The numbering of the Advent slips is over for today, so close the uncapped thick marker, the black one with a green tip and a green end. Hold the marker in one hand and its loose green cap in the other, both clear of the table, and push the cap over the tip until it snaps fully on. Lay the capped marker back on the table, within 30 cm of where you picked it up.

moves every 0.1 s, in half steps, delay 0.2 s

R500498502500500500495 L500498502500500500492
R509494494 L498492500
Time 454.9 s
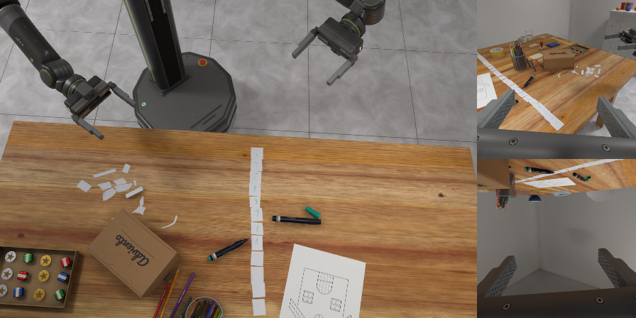C569 R426707354580509441559508581110e340671438 L548691384431529434433508574110e540678477

R523488483498502498490 L495484495500500498483
R539480465500506498500 L491476488499500494500
R556472449502510500494 L488470484501502494480
R568468436506516499500 L485462479502502491500
R572464429509522496495 L484456475501502487491
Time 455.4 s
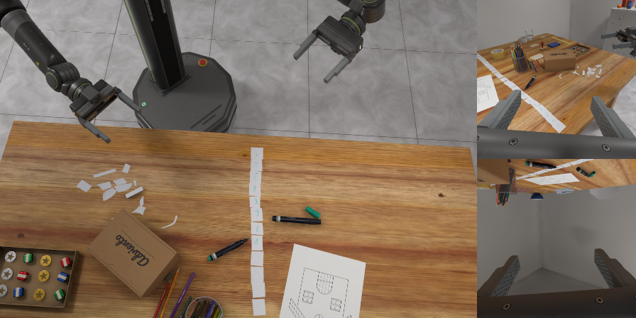C569 R432704348578508438561507579095e343674435 L547687382431531434433510574087e540678476

R573462424512528491500 L481448471501502485500
R573462424516532490495 L479444470500502484492
R571462423520536487500 L478440468501502479500
R569464425524538487495 L478442468501502479492
R569466425528540486500 L478444468501502479500
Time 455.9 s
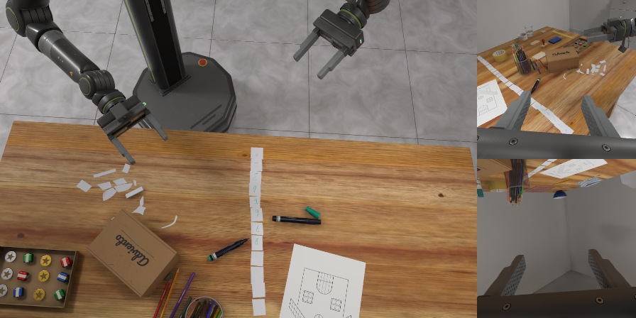C569 R454694325559512420581492559084e370691420 L541672372436542436437519576068e539673466

R570468429529540485495 L481444469501504477491
R569468431530540487500 L481442469501504477500
R567468434531540491496 L478442468501502477494
R565468434532542495500 L478442468501502479500
R562470439531542499500 L479442470502502481500
